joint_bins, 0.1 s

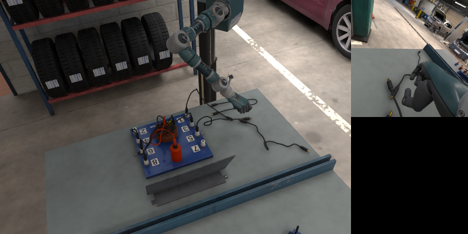R joints 48 95 -94 109 -1 -5 91, 390 -404 77, 10 13 -99, 99 9 11, 13, tips 18 27 106, 17 67 108, 6 44 74, -10 40 66, -21 40 59. Torso joints 863. Base. Camera 941 -1623 1283, -48 55 -68, 80 59 -9

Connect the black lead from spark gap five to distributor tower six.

128 126 127 131 133 118 137 35 128 128 128 128 128 128 128 128 128 128 128 128 128 128 128 128 128 128 128
